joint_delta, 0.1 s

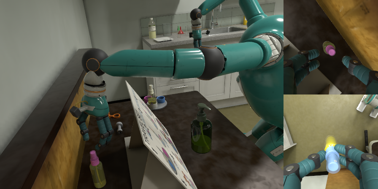R joints 5 147 22 116 -50 66 104, 421 -287 209, 1 -12 -99, -44 89 -11, 14, tips 0 -15 144, 12 15 146, -12 16 145. L joints 83 93 -50 45 -91 85 -32, 509 718 175, 16 15 -98, 98 -13 14, 42, tips 0 30 145, 12 -29 146, -12 -29 146. Torso joints 382. Base. Camera 120 1100 527, 44 -81 -39, -89 -43 -11

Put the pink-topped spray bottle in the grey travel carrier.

R500500500500500500500487t500526486i500478490m500473486 L505484497479493494492494t500495499i500504499m500504499 B500500500
